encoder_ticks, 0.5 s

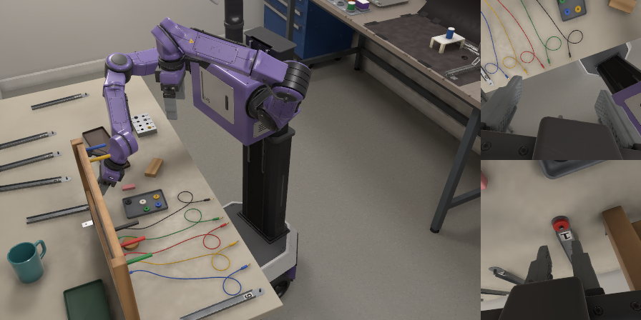R joints 98 11 69 82 -88 -88 -51, 610 -24 52, 51 -18 -84, 40 91 5, 28. L joints 159 38 60 95 11 -132 53, 393 177 417, 0 0 -100, -70 -71 0, 94. Torso joints 679. Base. Camera 962 1199 1169, -47 -61 -64, -79 62 0
3162,2171,2836,2984,1049,1046,1469,28,3860,2480,2727,3126,2168,541,2651,94,679,0,0,2048

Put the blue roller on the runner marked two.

3261,2232,2867,3135,1278,981,1864,27,3859,2481,2727,3126,2167,541,2650,94,679,0,0,2048
